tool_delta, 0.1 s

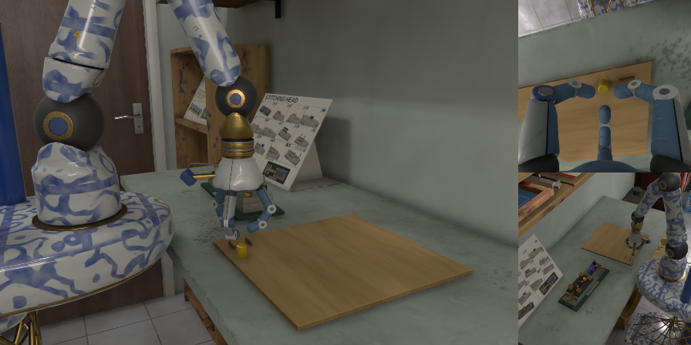R -40 296 726, 0 100 0, 27 0 96, 30, tips 0 -23 133, 20 12 133, -19 12 132. Base. Camera 351, 0 24 97, 100 1 0

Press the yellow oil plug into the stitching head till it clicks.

R500501503500500500501t500500499i500500500m500500500
